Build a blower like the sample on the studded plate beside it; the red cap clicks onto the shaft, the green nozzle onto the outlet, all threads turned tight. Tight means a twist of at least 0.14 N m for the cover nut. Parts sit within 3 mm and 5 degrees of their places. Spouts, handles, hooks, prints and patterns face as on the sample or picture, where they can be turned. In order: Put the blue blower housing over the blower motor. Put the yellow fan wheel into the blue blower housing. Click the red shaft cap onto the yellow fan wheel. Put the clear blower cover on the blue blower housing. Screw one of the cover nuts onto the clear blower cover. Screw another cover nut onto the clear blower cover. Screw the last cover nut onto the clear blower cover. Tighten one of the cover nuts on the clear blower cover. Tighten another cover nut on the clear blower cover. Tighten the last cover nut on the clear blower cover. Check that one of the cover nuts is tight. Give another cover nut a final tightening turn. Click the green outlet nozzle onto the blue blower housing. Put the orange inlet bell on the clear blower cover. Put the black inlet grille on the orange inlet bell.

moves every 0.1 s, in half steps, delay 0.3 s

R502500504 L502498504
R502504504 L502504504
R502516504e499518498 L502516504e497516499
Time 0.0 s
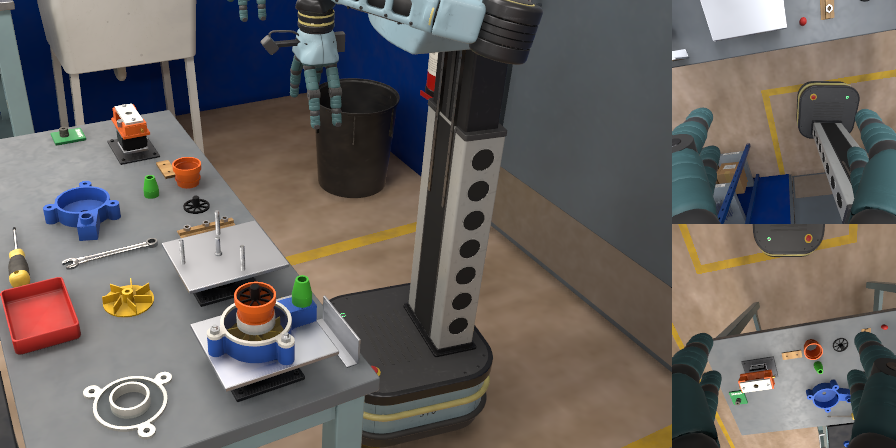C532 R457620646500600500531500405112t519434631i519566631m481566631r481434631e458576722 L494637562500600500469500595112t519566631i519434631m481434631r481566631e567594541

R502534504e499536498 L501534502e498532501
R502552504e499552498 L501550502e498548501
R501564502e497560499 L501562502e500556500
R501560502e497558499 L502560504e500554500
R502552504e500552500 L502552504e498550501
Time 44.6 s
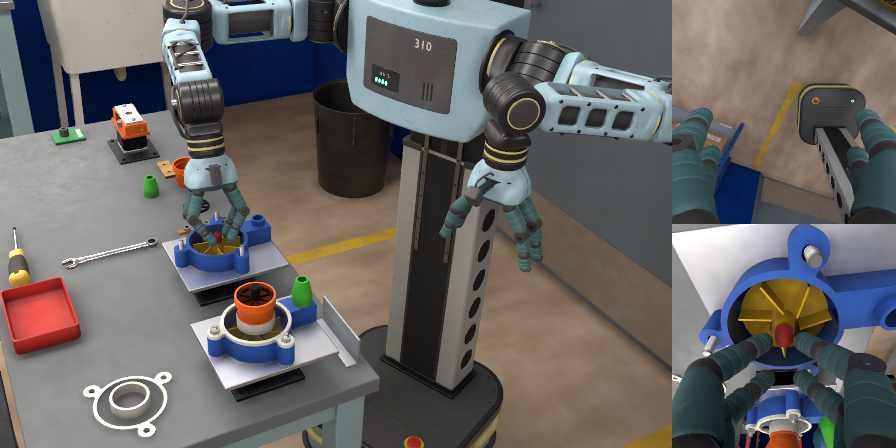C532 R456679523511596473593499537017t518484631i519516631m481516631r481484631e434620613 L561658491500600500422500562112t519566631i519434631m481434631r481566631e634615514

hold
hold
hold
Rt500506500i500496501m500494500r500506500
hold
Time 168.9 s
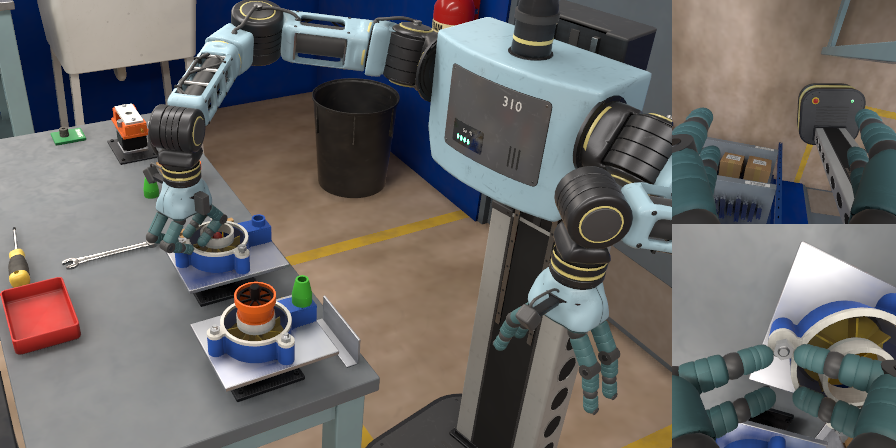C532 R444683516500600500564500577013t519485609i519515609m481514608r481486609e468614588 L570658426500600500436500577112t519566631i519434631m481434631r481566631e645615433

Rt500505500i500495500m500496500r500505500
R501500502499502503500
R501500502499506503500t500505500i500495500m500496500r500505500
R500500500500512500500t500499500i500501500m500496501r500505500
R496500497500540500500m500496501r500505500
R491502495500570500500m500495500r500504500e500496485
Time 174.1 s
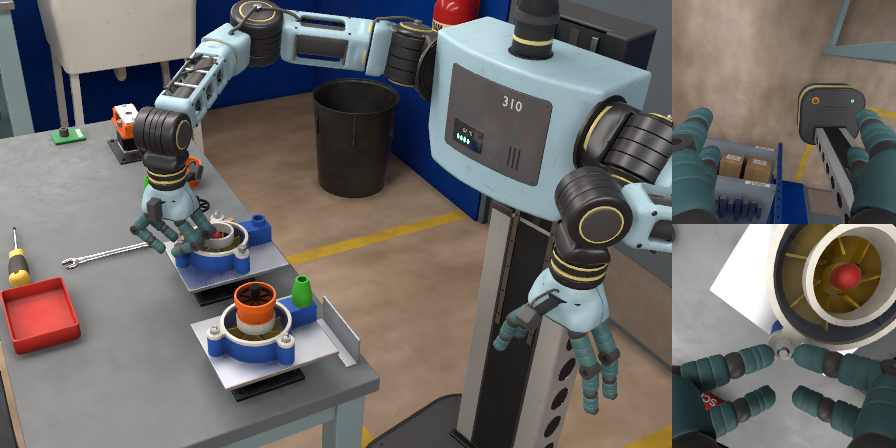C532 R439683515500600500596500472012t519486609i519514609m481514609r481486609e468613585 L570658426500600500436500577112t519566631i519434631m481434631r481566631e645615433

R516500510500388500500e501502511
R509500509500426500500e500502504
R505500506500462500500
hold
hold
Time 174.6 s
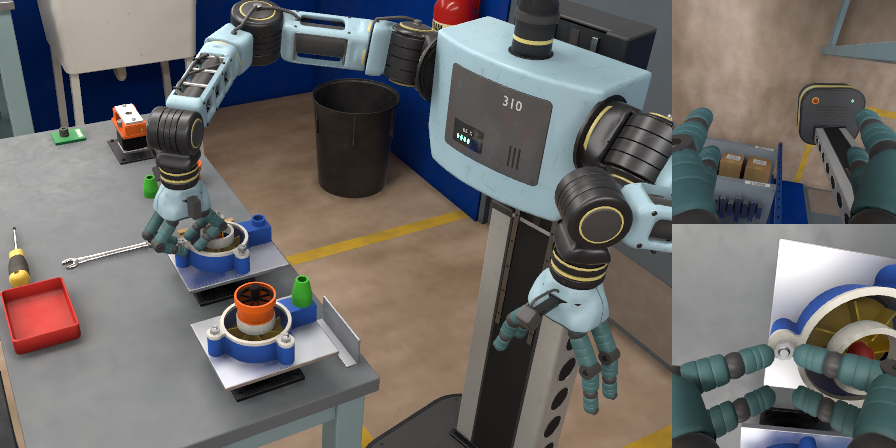C532 R443683516500600500576500565012t519486609i519514609m481514609r481486609e468614587 L570658426500600500436500577112t519566631i519434631m481434631r481566631e645615433

hold
hold
Rt500505500i500495500m500495501r500505500
R501500502500502500500
R501500502500504500500t500505500i500499500m500495500r500505500
R500500500500512500500t500499500m500495500r500505500
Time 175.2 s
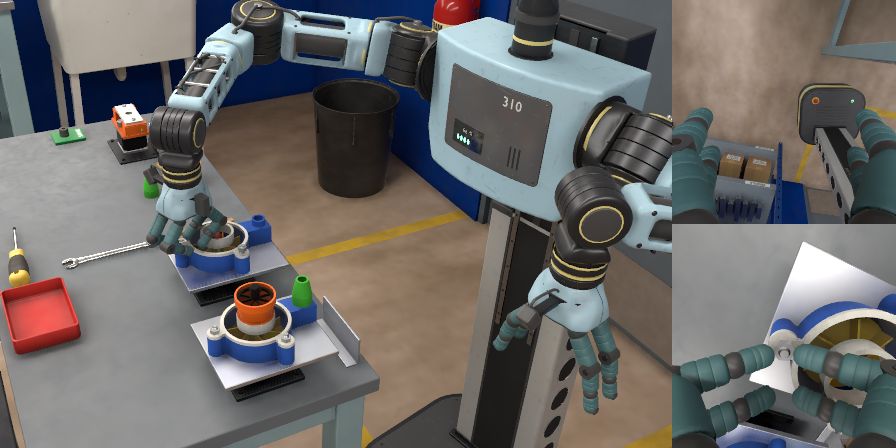C532 R444683516500600500564500577012t519486609i519514609m481514609r481486609e468614588 L570658426500600500436500577112t519566631i519434631m481434631r481566631e645615433

R496502497500540500500i500501499m500495500r500505500
R493502494500572500500t500501499i500499499m500500499r500501499
R487502495500604500500t500504499i500496498m500498498r500502498e500500485
R482500495500626500500t500504498i500495498m500497497r500502497e500494480
R479500499500638500500
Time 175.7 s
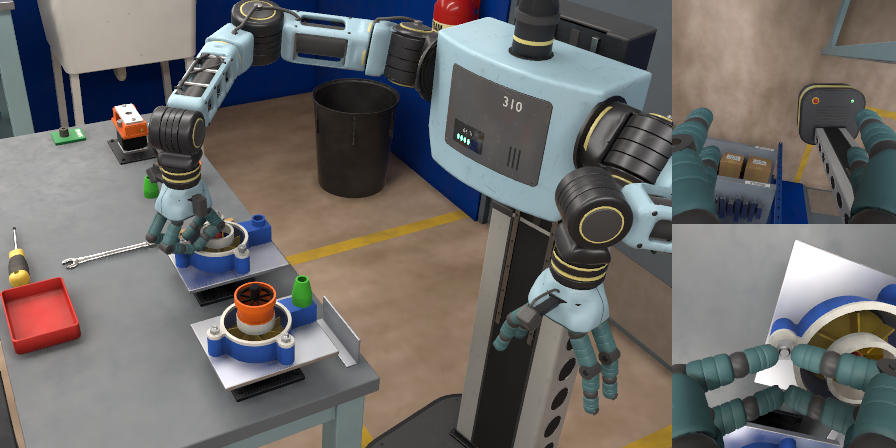C532 R444683516500600500574500567008t519489609i519513609m481507610r481493609e468614587 L570658426500600500436500577112t519566631i519434631m481434631r481566631e645615433

R478502501500644500500t500503499r500503498
R479502508498646501500m500497498r500503498
R481502511498646501500t500504498i500496498m500496497r500504497e500494496
R483502515500646500500i500495497
R486502518500646500500
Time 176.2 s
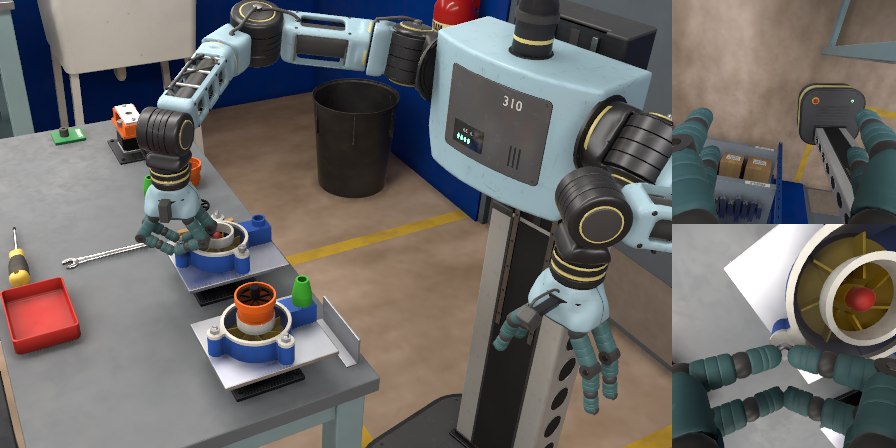C532 R439683515500600501598500481003t519491608i519510608m481506608r481493608e468614584 L570658426500600500436500577112t519566631i519434631m481434631r481566631e645614433

R490502522501648502500t500505497i500494496m500495496r500505496
R493502523501648502500e501496517
R500502524501646502500e501492517
R504502522500646500500e502492519
R508502523500646500500e502492519
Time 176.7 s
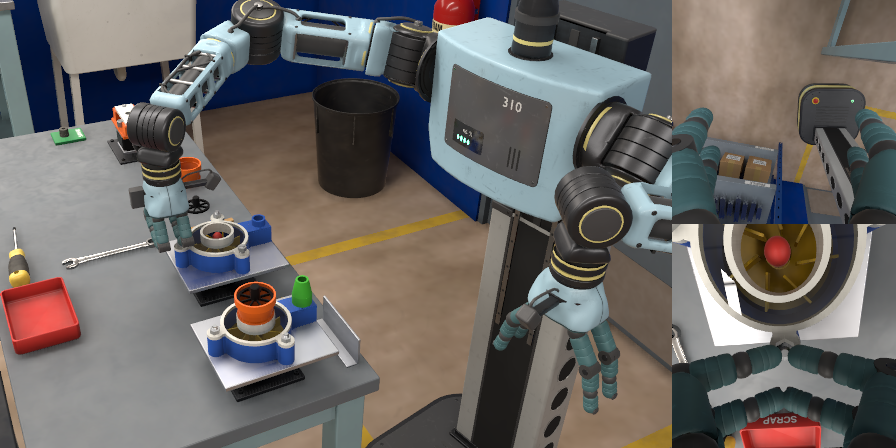C532 R436683518500600500530500405003t519491608i519510608m481505607r481494607e468613586 L570658426500600500436500577112t519566631i519434631m481434631r481566631e645615433

R512502521500646500500e503492521
R517502517501646502500e503490516
R519502513500644500500e503492516
R519502509500632500500e502492510
R516502506500614500500
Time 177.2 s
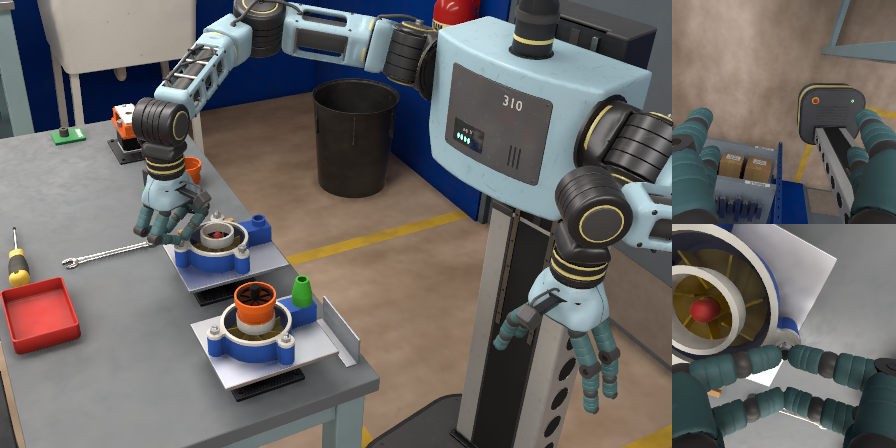C532 R437683523501600500431500427003t519491608i519510608m481505607r481494607e469611590 L570658426500600500436500577112t519566631i519434631m481434631r481566631e645614433

R511502504502576499500
hold
R501502502500514500500
hold
hold
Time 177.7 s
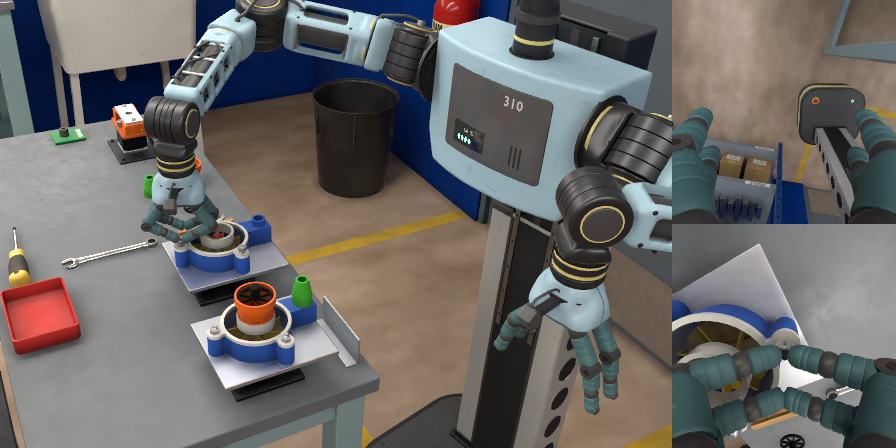C532 R441683524500600500400500500003t519491608i519510608m481505607r481494607e469610593 L570658426500600500436500577112t519566631i519434631m481434631r481566631e645615433

hold
R499502503500492500500t500503498i500497498m500497498r500503498
R496502502500478500500t500499500i500499500m500499500r500500501
R492502502500452500500t500498500i500502500m500502500r500498500
R487502500500424500500t500495500i500505500m500504500r500496500
R485500496500394500500m500504499r500496499e497504484
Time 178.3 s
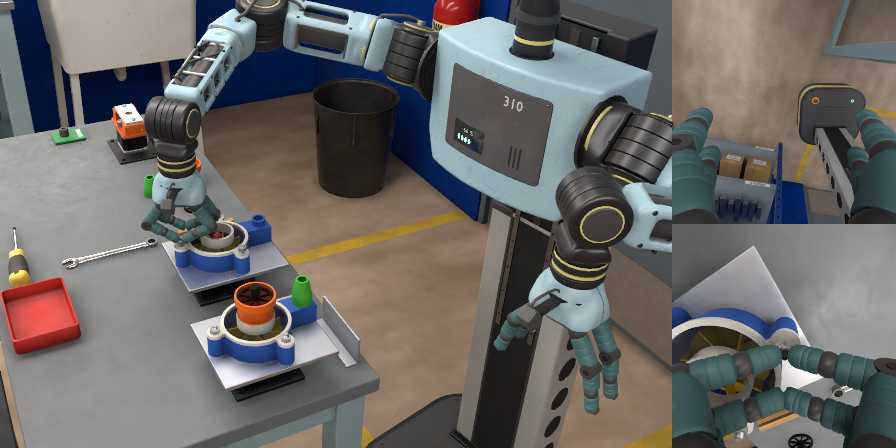C532 R441683524500600499400500503003t519491608i519510608m481505607r481494607e469610593 L570658426500600500436500577112t519566631i519434631m481434631r481566631e645615433

R483500492500372500500i500502500e497504479
R483498488500360500500e498502477
R487498486500358500500m500504501r500497501
R492498482500356500500i500500501
R495500480498356501500t500500501
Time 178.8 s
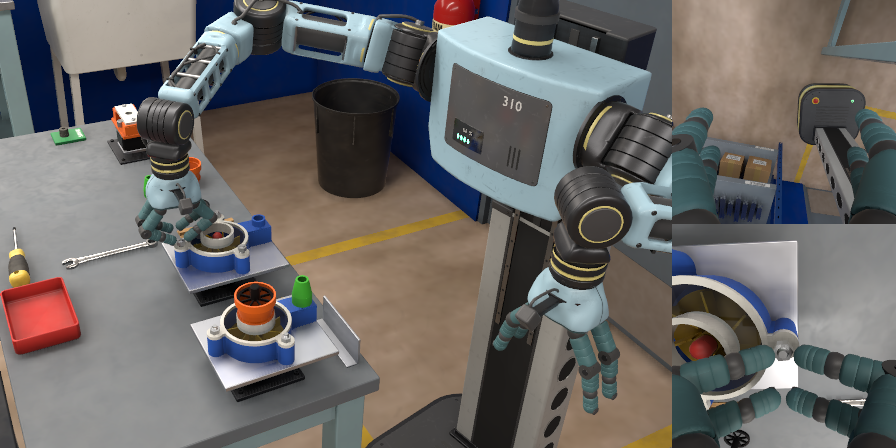C532 R438683523501600500415500448012t519486608i519515608m481510607r481489607e469611591 L569658426500600500436500577112t519566631i519434631m481434631r481566631e645615433

R499500478498356501500m500502501e498506477
R503500479498356501500r500499501e499504478
R509498481500356500500e500504480
R514498482500354500500e500506487
R517498485498354501500e499504489
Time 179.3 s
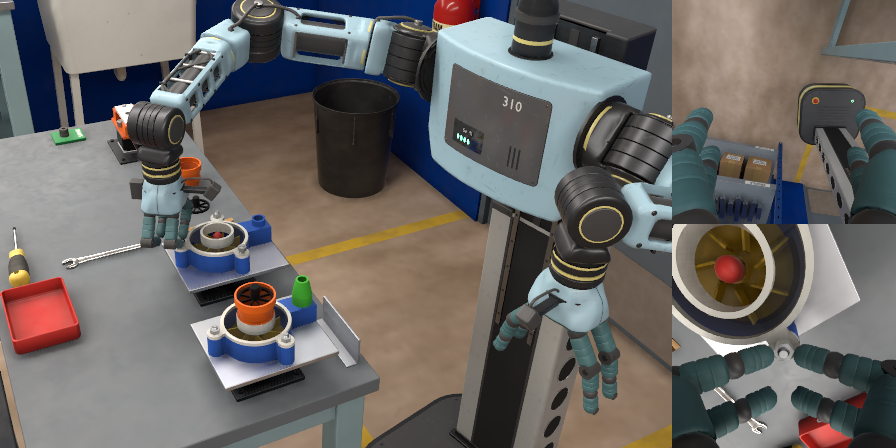C532 R436683519501600500502500400013t519486609i519514609m481513608r481487608e468613587 L569658426500600500436500577112t519566631i519434631m481434631r481566631e645615433

R519500489498356501500e499504494
R522500494498356501500e499504498
R523500498500356500500e500506504
R524498504500356500500e500506509
R523498507500358500500e500502509
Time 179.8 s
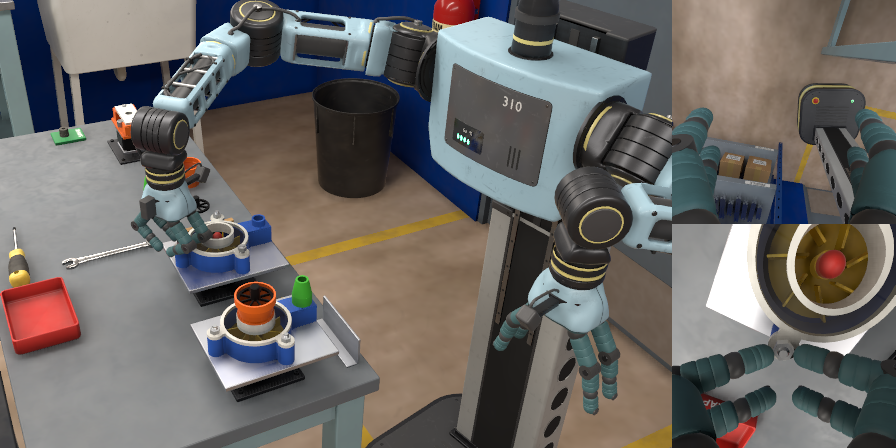C532 R438683515500600500588500453013t519486609i519514609m481514609r481486609e468613584 L570658426500600500436500577112t519566631i519434631m481434631r481566631e645615433

R520500510500370500500e500504515
R517500512500388500500e501500511
R511500510500426500500e501504511
Re500500500
R502498504500486500500
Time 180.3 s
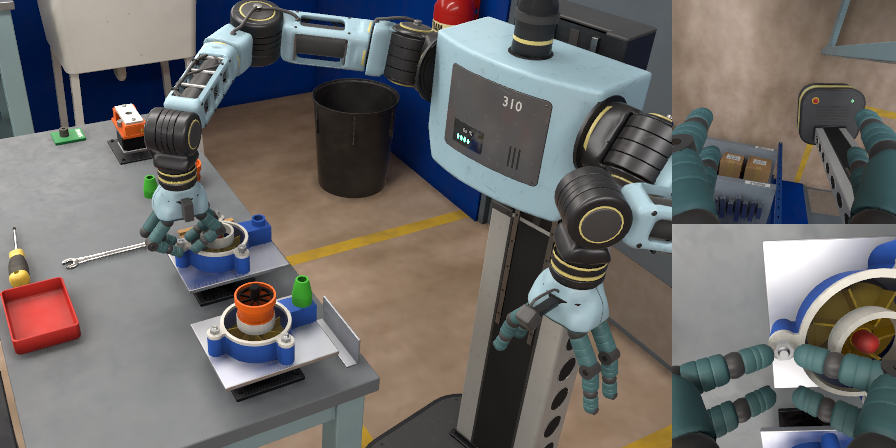C532 R443683515500600500585500552013t519486609i519514609m481514609r481486609e468614586 L570658426500600500436500577112t519566631i519434631m481434631r481566631e645614433

R501498502
hold
hold
Rt500505499i500495500m500495500r500505500
R501500502500502500500
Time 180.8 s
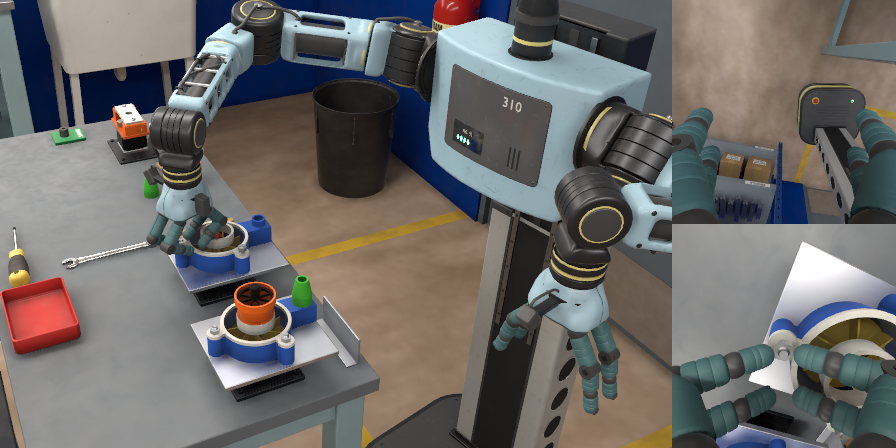C532 R444683516500600500564500577013t519486609i519514609m481514609r481486609e468614588 L570658426500600500436500577112t519566631i519434631m481434631r481566631e645615433

R500500500500504500500t500505500i500495500r500505500
R500500500500512500500t500499500i500501500m500495500r500505500
R496502497500540500500m500495500r500505500
R491502495500572500500i500501500r500504500
R486502493500604500500t500503499i500497498m500499498r500501498
R482502495500626500500i500495498m500498497r500502497e500500485
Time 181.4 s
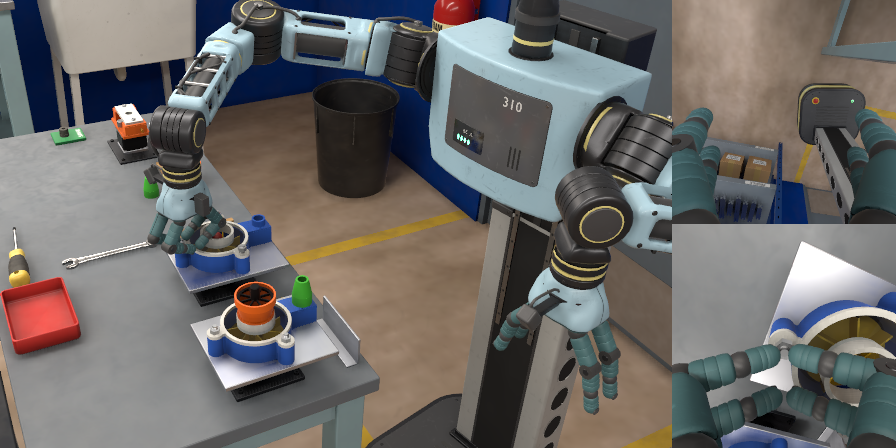C532 R444683516500600500566500575005t519490609i519511609m481509609r481492609e468614588 L570658426500600500436500577112t519566631i519434631m481434631r481566631e645615433

R479500497498638501500e500494487
R478502501498644501500t500503499i500495498r500503498e500492485
R478502506500646500500m500497498r500503498
R481502511500646500500t500503498i500495497r500504497
R483502515500646500500t500504498i500494497m500496497
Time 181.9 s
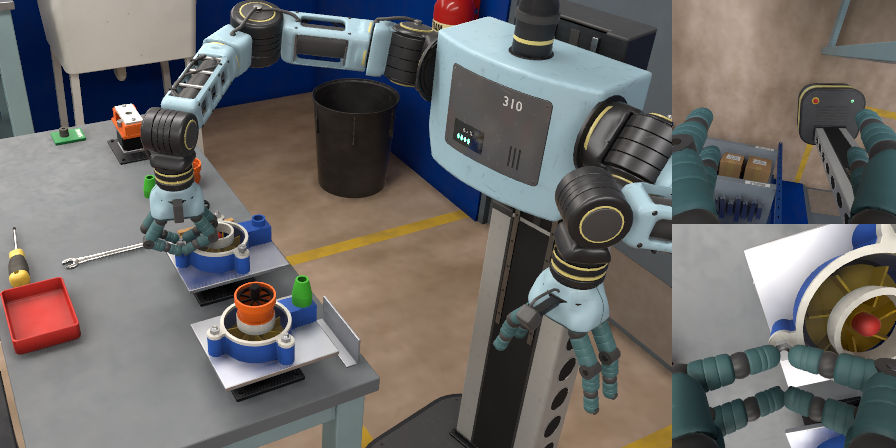C532 R441683515500600501599500512004t519490608i519510608m481507608r481494608e468614585 L570658426500600500436500577112t519566631i519434631m481434631r481566631e645614433

R484502518500646500500m500495497r500505497e501496506
R490502522500646500500t500505497i500493496m500495496r500505496e501494511
R493502523501648502500e502490514
R498502525501646502500e501494517
R503502525501646502500e502492519
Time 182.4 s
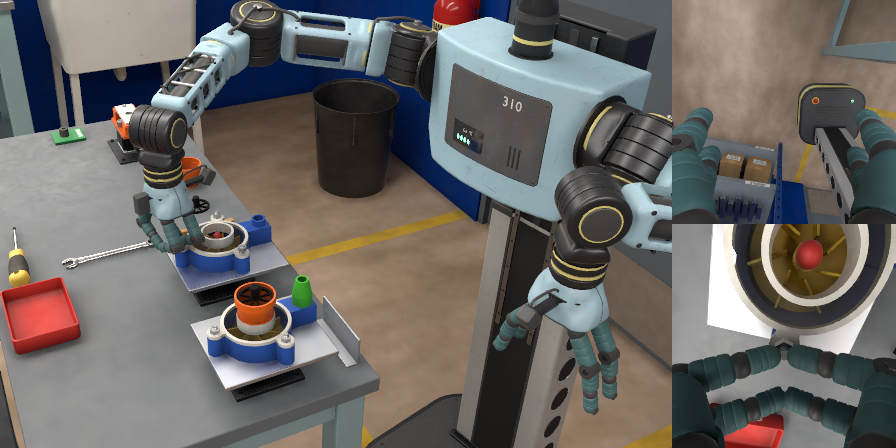C532 R437683517501600500559500419003t519490608i519510608m481506607r481494608e468613585 L570658426500600500436500577112t519566631i519434631m481434631r481566631e645615433

R508502523500646500500e502492519
R512502521500646500500
R517502518500646500500
R520502515500644500500
R520502510500632500500e502490510
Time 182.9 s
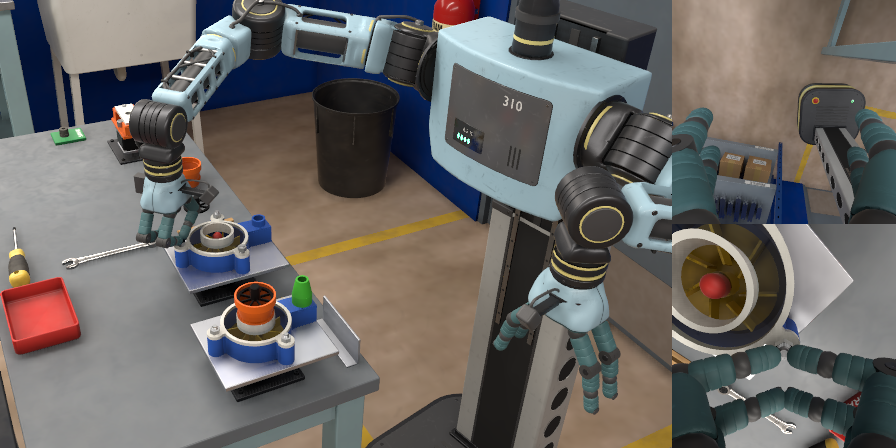C532 R436683521500600500458500409003t519490608i519510608m481506607r481494607e469611589 L570658426500600500436500577112t519566631i519434631m481434631r481566631e645615433

R519502507500614500500
R513502505500576500500
hold
R504502503502514499500
hold
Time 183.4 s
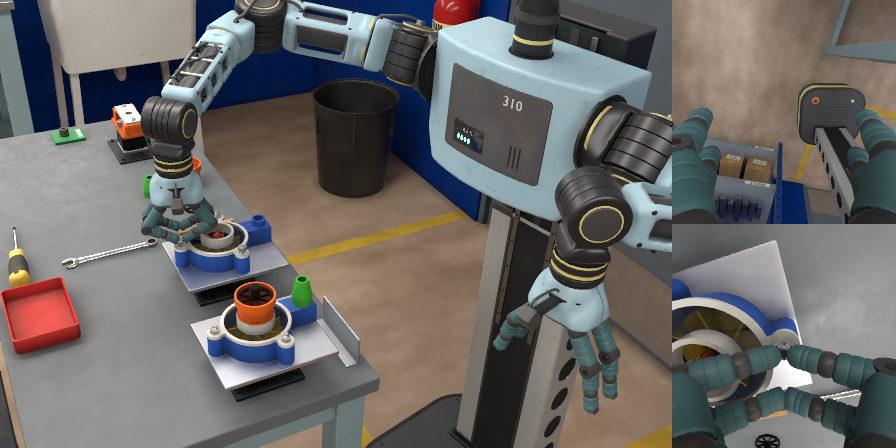C532 R440683524500600499401500486003t519490608i519510608m481506607r481494607e469610593 L570658426500600500436500577112t519566631i519434631m481434631r481566631e645615433

hold
hold
R499502503500490500500t500503498i500496497m500497498r500503498
R496502502500478500500t500500499i500500501m500499500r500499500
R492502502500450500500t500498500i500502500m500502500r500498500
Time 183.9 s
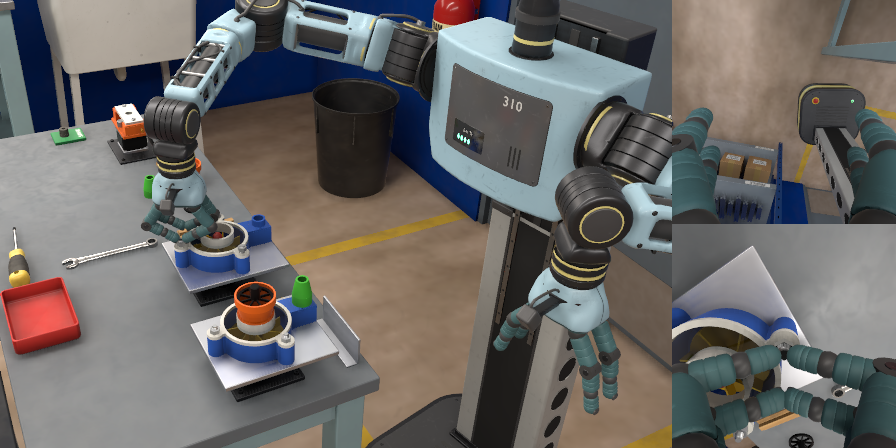C532 R441683524500600500400500504003t519490608i519510608m481506607r481494607e469609593 L570658426500600500436500577112t519566631i519434631m481434631r481566631e645615433

R488502499500424500500t500495500i500505500m500504500r500496500
R485502496500394500500
R483500492500374500500i500503500e498504481
R484498490498362501500t500500501i500500501m500504500r500496500e497502479
R487498486498356501500i500500501m500504501r500496501
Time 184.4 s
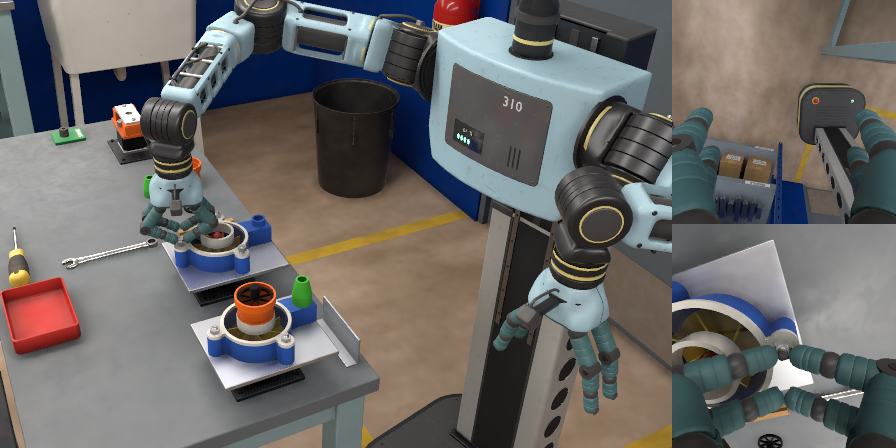C532 R439684524500600500404500473009t519487608i519513608m481509608r481491608e469610592 L570658426500600500436500577112t519566631i519434631m481434631r481566631e645615433

R492498482500356500500
R495500480500356500500m500502501r500498501
R499500478500356500500t500499500e499504474
R503498479498354501500
R509498481498354501500
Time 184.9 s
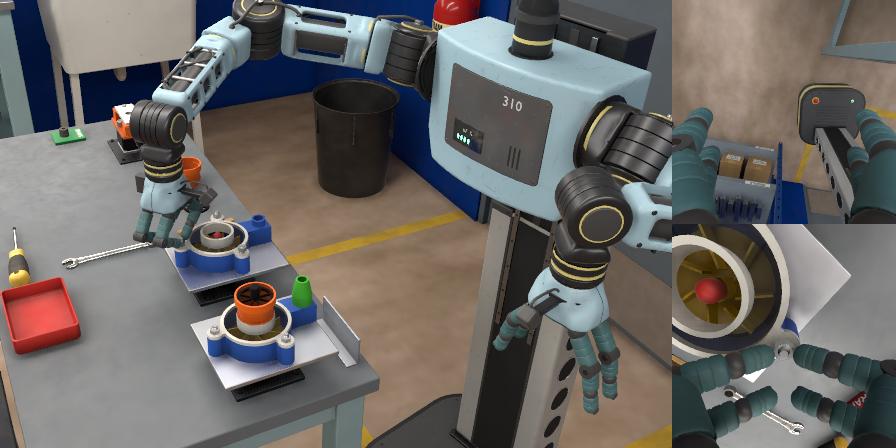C532 R436684521501600500471500404012t519486609i519514609m481513608r481487608e469612589 L570658426500600500436500577112t519566631i519434631m481434631r481566631e645615433

R514498482500356500500
R517500485500356500500e499506489
R519500489500356500500e499500489
R522500494500356500500e500502500
R523498498500356500500e501504506
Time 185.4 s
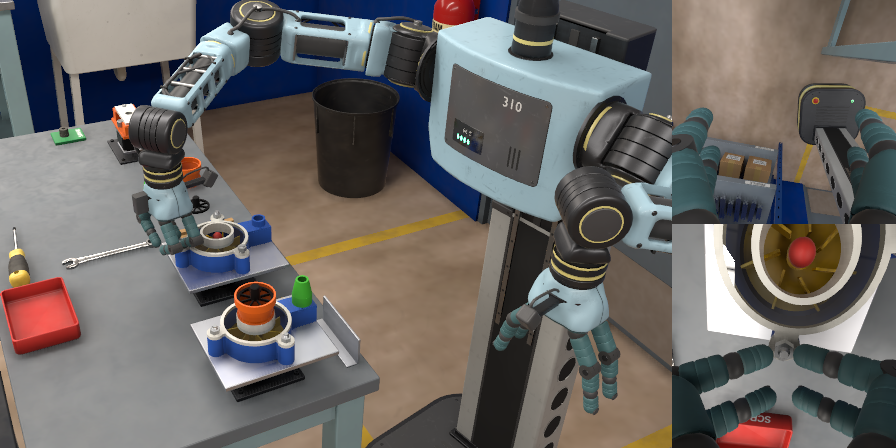C532 R437683516500600500569500428013t519485609i519514609m481514609r481486609e468614585 L570658426500600500436500577112t519566631i519434631m481434631r481566631e645615433

R524498504500356500500e501504511
R523498507500358500500e501502511
R520498510500370500500e501498511
R516500510499388498500
R511500508499426498500
